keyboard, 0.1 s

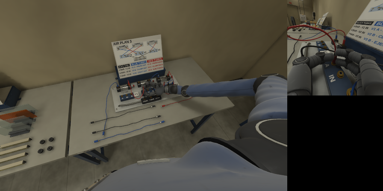R -6 773 641, -98 16 15, 15 -5 99, 2, tips 0 -14 159, 15 9 160, -15 12 161. Base. Head -16 53. Camera 829, 0 80 60, 100 0 0

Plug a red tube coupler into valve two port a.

> x2 thumb 0 -2 1 index 0 2 0 middle 0 1 0
